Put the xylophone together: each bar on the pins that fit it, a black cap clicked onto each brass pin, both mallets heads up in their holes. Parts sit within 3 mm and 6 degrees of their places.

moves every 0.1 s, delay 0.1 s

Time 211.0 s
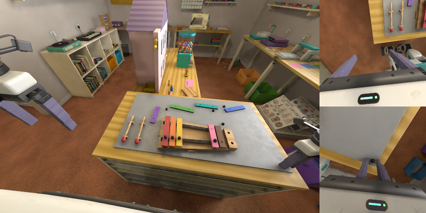C546 R639631284502599486599500511030e636537224 L415572300500600500599500486128e364533253 E508547

hold
hold
hold
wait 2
R500493500
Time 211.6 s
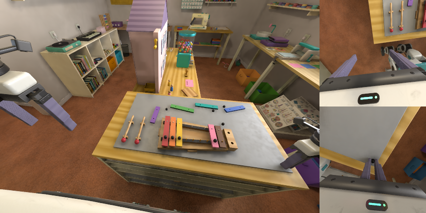C546 R639631284502599486599500511013e636537224 L415572300500600500599500486128e364533253 E508547

R498485500
R491476503
R482470506
R472469510
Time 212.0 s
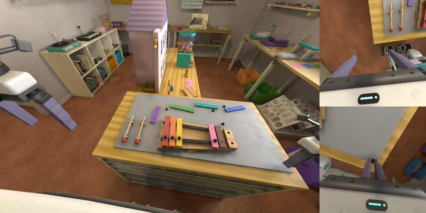C546 R637625285502599487599500511013e636537222 L415572300500600500599500486128e364533253 E508547

R464473513e498491513
R459481514e498490519
R456489515e497491523
R454496515e495491528
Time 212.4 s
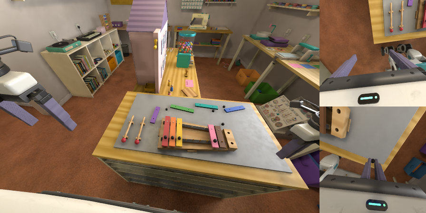C546 R625614290502599487599499511013e636534227 L415573300500600500599500486128e364533253 E508547

R453500516e493490531
R453500516
R454500516
R454500516
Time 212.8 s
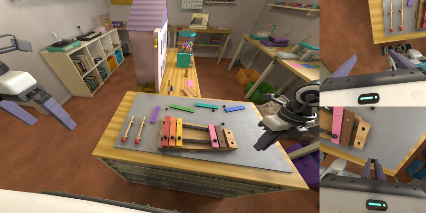C546 R602612297503599486599499511013e633529241 L415572300500600500599500486128e364533253 E508547

R454501516
R457502515
R462504513e482496530
R474507509
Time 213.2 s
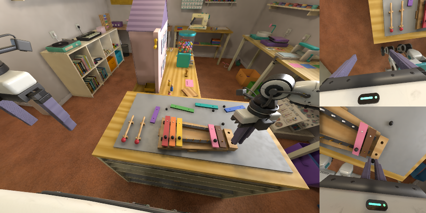C546 R582612304502599486599499511013e626527257 L415572300500600500599500486128e364533253 E508547

R487508505
R495506502
hold
hold
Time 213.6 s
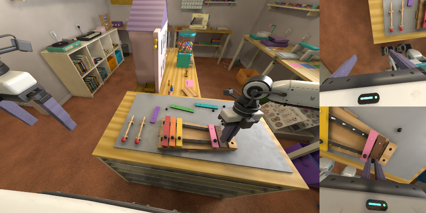C546 R574615307502599486599500511013e621527264 L415572300500600500599500486128e364533253 E508547

R500500500
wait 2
R500504500
R500508501
R500509501
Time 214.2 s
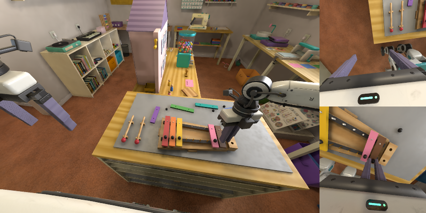C546 R574616307502599486599500511013e621528264 L415572300500600500599500486128e364533253 E508547

R500507500500500500510
R500504500500500500508
hold
R500500500
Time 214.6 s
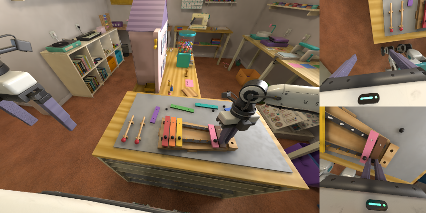C546 R574619307502599486599500511013e621529264 L415572300500600500599500486128e364533253 E508547

hold
hold
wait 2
R500492500
R500485500501500500500
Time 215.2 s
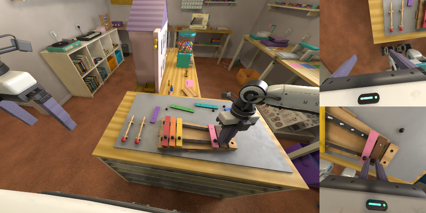C546 R574619307502599486599500511021e621529264 L415572300500600500599500486128e364533253 E508547

R500486501506500501500
R500491502511500501479
R500499501509500501500
R500505500505500501500
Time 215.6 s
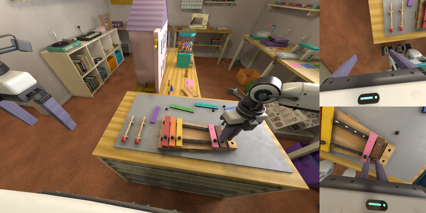C546 R574614308501600497599500511021e624527260 L415572300500600500599500486128e364533253 E508547

R500505500
hold
hold
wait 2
R500505500
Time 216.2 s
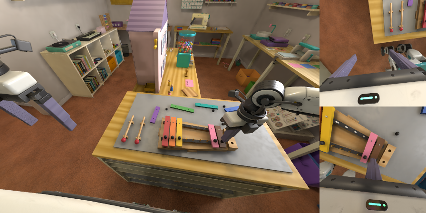C546 R574615308500600500599500511000e625528257 L415572300500600500599500486128e364533253 E508547

R500509500
R500511500
R500513500
R501518500
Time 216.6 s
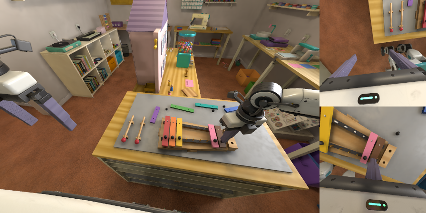C546 R574617308500600500599500511000e626529258 L415572300500600500599500486128e364533253 E508547

R501519500
R501514500
R499507500e499499502
R491501501e496496506
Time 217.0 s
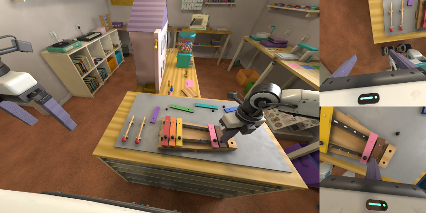C546 R574617309501600500599499511000e626529259 L415573300500600500599500486128e364533254 E508547

R482496501e493495510
R478497502
R483502502
R491509500
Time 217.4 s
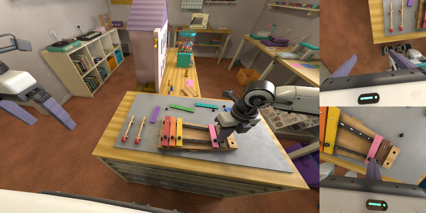C546 R568616308501600500599500511000e623527262 L415572300500600500599500486128e364532253 E508547

R498512500
R498517500
R499520499
R499513499
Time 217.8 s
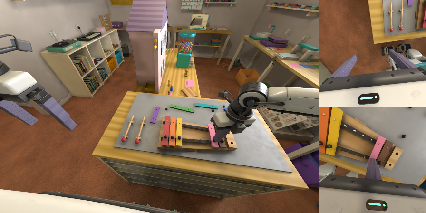C546 R566617310501600500599499511000e621528265 L415572300500600500599500486128e364533254 E508547

R496505499
R485499500
R471495502
R464494503
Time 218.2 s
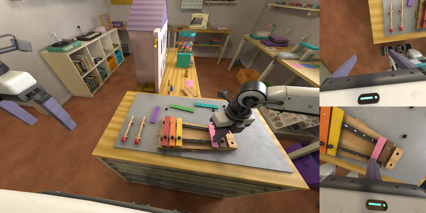C546 R563616309500600499599500511000e620527266 L415572300500600500599500486128e363533253 E508547

R459497503e475494526
R457500504
R457500504
R457500503
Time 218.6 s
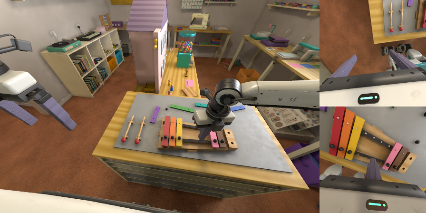C546 R545615310501600500599500511000e609526277 L415572300500600500599500486128e364533253 E508547

R459500503
R465502503
R473504502
R485509501
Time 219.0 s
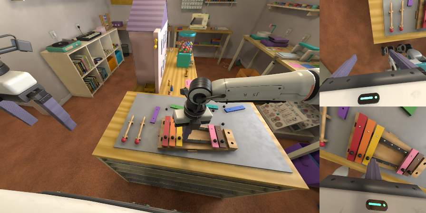C546 R528616312501600499599499511000e595527287 L415572300500600500599500486128e364533253 E508547

R496513501
R499517500
R500520500
R500514500
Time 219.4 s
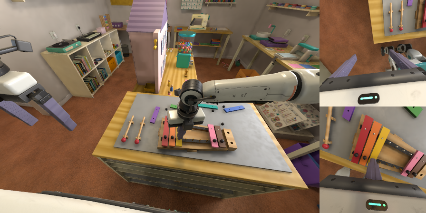C546 R524617313501600500599499511000e591529290 L415572300500600500599500486128e364533254 E508547

R498507500
R490501501e492497503
R481496502
R480497502
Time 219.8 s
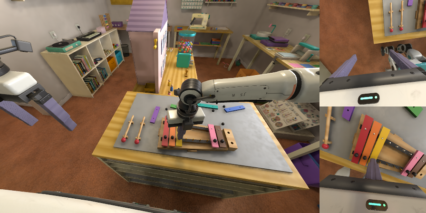C546 R522616312500600499599500511000e589527289 L415572300500600500599500486128e363533253 E508547

R485502501
R492509500
R498512501
R499517500
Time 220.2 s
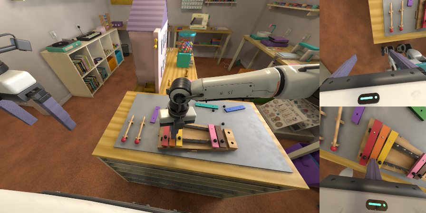C546 R516616313501600500599499511000e584528292 L415572300500600500599500486128e364533253 E508547

R499518500
R500508500
R500496500
R499494500
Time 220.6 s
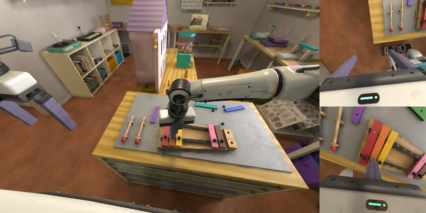C546 R516617313501600500599499511000e584528292 L415572300500600500599500486128e364533253 E508547

hold
hold
hold
R493500501
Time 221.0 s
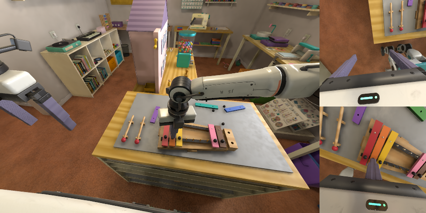C546 R515615313500600500599500511000e584527292 L415572300500600500599500486128e364533253 E508547

R485500501
R481502500
R482506501
R489510501
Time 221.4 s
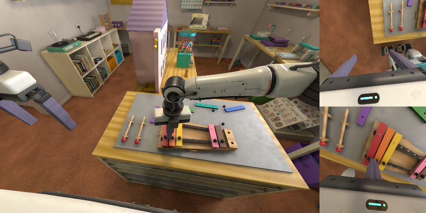C546 R510615313500600500599500511000e579528293 L415572300500600500599500486128e364533253 E508547

R497512500
R498517500
R499519500
R499508500
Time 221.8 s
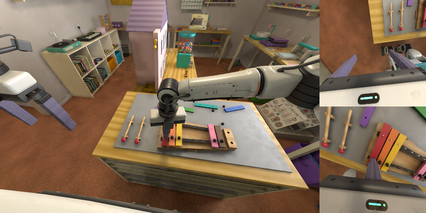C546 R507617314501600500599499511000e576529295 L415572300500600500599500486128e363533254 E508547

R499496500
R499494500
hold
hold
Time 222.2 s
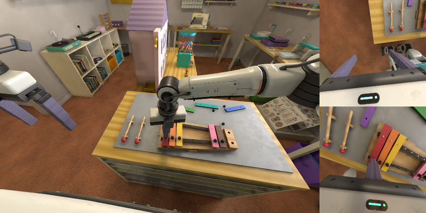C546 R507615313500600499599500511000e577528294 L415572300500600500599500486128e364532253 E508547

hold
R500492500
R500483500
R500480500
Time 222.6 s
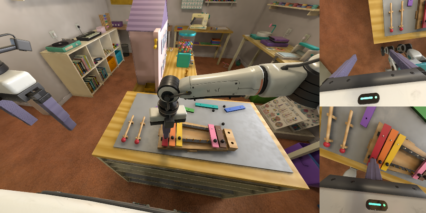C546 R507614313500600500599500511000e577527294 L415572300500600500599500486128e364532253 E508547

R500483500
R500490500
hold
hold
